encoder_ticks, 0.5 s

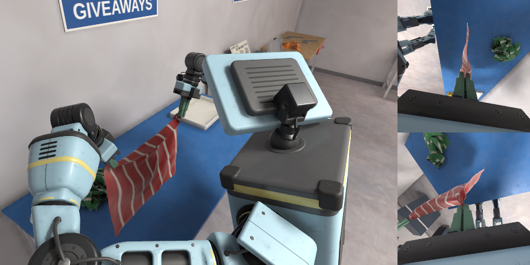R joints 107 42 -59 95 107 -99 73, 485 -171 1191, 0 42 -91, -25 -88 -41, 2. L joints 124 48 -83 95 118 -88 -43, 485 194 1191, 1 -42 -91, 100 -7 4, 2. Torso joints 472. Base. Camera 17 572 1694, 38 -74 -56, -86 -50 8
3269,2526,1371,3129,3267,919,2876,2,3454,2600,1102,3130,3393,1046,1560,2,472,0,0,2048

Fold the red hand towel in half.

3268,2527,1372,3129,3267,919,2875,0,3455,2598,1102,3130,3393,1046,1562,0,472,6,-53,2049
